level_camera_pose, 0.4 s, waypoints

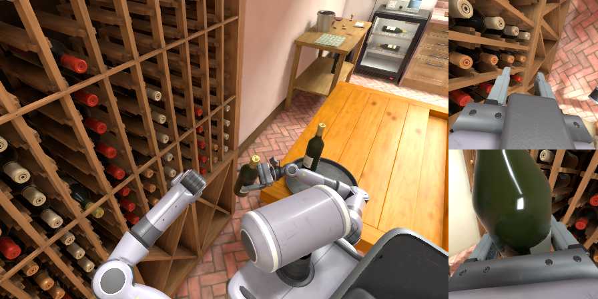R 77 819 740, -98 11 -15, -17 -32 93, 79. L -148 717 584, -30 82 50, 70 54 -47, 46. Camera 1781, 0 66 75, 100 0 0
R519705435402511485483468593079 L463679396470582550570554453046

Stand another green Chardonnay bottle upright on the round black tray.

R556700445401511513511481597061 L449678387461575554587550494042
